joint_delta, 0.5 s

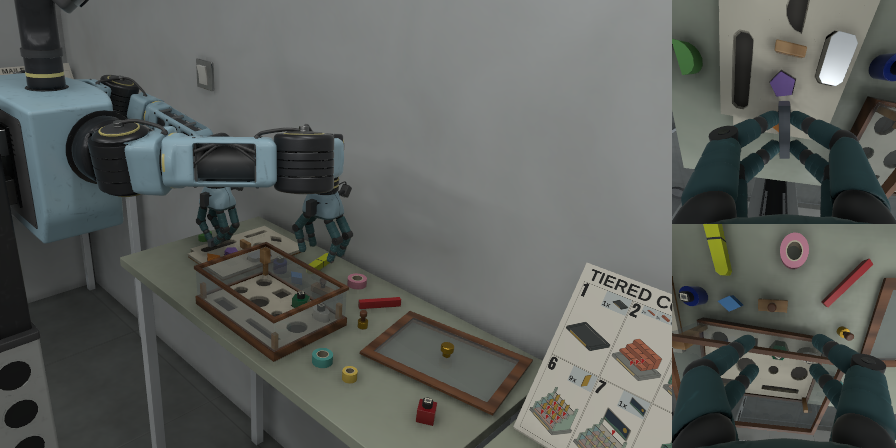R joints 96 52 -107 99 -88 78 -55, 487 -246 136, -1 0 -100, 18 -98 0, 58, tips 19 -38 131, 19 37 131, -19 37 131, -19 -37 131. L joints 84 27 -103 101 -99 76 -3, 422 53 76, 0 -1 -100, 18 -98 0, 8, tips 19 12 130, 19 -12 130, -19 -11 130, -19 13 130. Torso joints 743. Base. Camera -318 -1092 704, 65 65 -40, 72 -69 4

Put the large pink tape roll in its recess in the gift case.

R392297524117526451174501t500500500i500500500m500500500r500500500 L481440531151567494111492t500496499i500507497m500507497r500493498 B500500500
